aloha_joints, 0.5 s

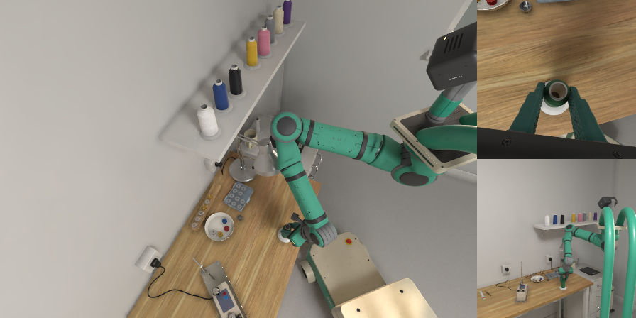R joints -49 101 -124 137 65 -87 -13, 109 393 95, 44 19 -88, 40 -92 0, 38. Camera -188 646 1187, 56 -13 -82, -32 -94 -7
[-0.862, 1.766, -2.158, 2.396, 1.127, -1.522, -0.224, 0.30]

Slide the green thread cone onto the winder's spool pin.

[-0.801, 1.866, -1.978, 2.367, 1.206, -1.502, -0.544, 0.22]
